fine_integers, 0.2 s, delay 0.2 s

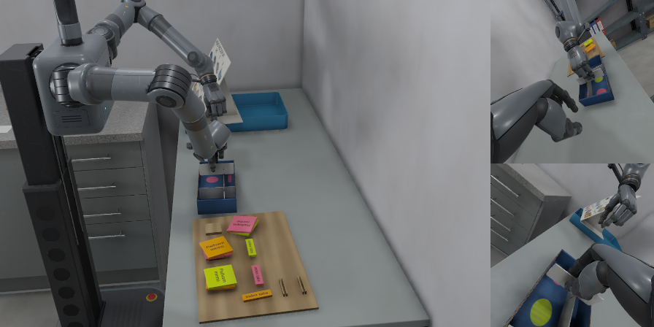R 447 18 80, -2 10 -99, 0 99 10, 0, tips 17 38 123, 24 52 125, 6 52 124, -14 43 56. L 464 231 172, 4 -8 -100, -38 92 -8, 10, tips 17 -28 124, 25 -65 125, 6 -44 75, -13 -40 67. Base. Camera 454 -1511 909, 6 88 -47, 100 -9 -3
44750,1796,8027,-4,-31201,-1566,0,1695,3828,12323,2387,5170,12511,560,5153,12442,-1355,4270,5641,46422,23111,17153,-6110,30588,-1284,953,1698,-2802,12370,2510,-6451,12470,560,-4359,7529,-1306,-3983,6680,0,0,0

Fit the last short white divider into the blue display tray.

44701,1871,6037,-7,-31211,-1556,0,1901,5278,11788,2291,4348,12144,560,4589,12097,-1339,4233,5673,46401,23160,17148,-6110,30587,-1294,993,1710,-2817,12373,2530,-6413,12492,560,-4403,7580,-1329,-4057,6660,1,-1,1
